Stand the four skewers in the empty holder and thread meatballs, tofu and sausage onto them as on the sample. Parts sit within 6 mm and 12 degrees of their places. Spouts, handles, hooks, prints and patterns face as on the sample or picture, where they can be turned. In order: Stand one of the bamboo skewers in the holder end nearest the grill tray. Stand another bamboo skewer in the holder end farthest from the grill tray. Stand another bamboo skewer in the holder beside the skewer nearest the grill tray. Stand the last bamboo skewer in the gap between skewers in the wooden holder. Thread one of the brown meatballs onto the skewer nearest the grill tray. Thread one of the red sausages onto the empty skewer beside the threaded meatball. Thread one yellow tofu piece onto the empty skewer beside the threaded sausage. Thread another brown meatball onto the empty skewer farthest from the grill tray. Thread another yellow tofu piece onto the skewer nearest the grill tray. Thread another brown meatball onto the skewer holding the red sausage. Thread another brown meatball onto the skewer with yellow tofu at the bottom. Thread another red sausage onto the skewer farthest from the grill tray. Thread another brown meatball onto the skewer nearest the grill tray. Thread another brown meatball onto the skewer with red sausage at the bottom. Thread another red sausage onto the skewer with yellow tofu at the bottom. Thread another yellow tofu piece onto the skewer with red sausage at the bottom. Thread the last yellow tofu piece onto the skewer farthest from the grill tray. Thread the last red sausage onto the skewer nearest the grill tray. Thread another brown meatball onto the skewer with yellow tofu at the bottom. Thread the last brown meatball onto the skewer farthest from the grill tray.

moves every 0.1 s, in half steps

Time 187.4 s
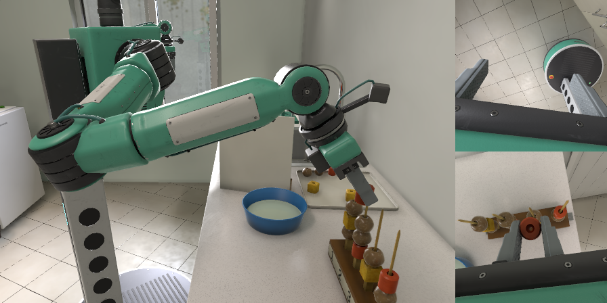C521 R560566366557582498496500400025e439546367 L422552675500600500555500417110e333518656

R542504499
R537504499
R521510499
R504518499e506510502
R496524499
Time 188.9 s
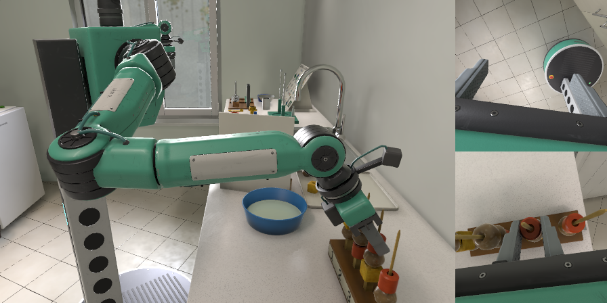C521 R568591366557582498496500400025e443551368 L422552675500600500555500417110e333518656

hold
R499506498500500500510
hold
R499502498
hold
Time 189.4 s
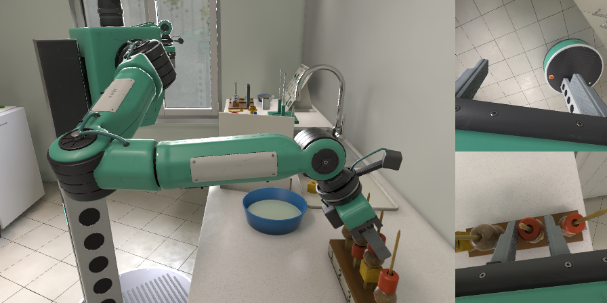C521 R568592365557582498496500400035e443551368 L422552675500600500555500417110e333518656

R481488501
R452476502
R431462517500494500500e438500507
R427452541500486500500e438498508
R452454574502476501505e462494504
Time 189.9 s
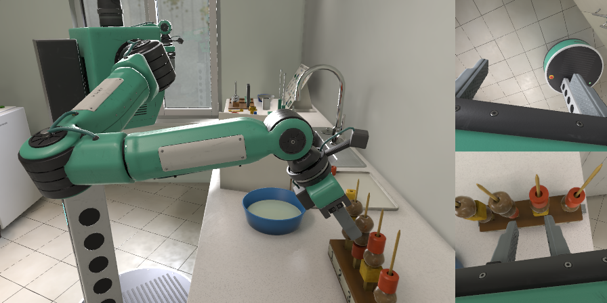C521 R554583372557582502503500400035e432551369 L422552675500600500555500417110e333518656

R485462606502466501500e499488498
R509468622500458500500e527488493
R516470626500456500500e544490491
R520474627500454500500e558492491
R525480626502452501500e573488490
